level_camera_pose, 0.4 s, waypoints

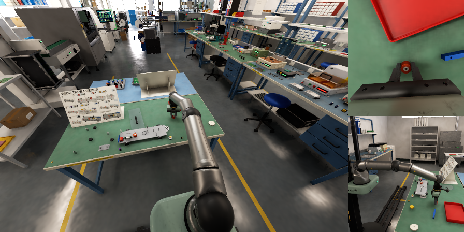R -3 750 770, 0 100 0, 100 0 -4, 26. Base. Camera 1565, 0 70 72, 100 0 0
R499687443500600500600500496026 B500500500

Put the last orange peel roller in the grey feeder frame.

R499684442500600500600500496000
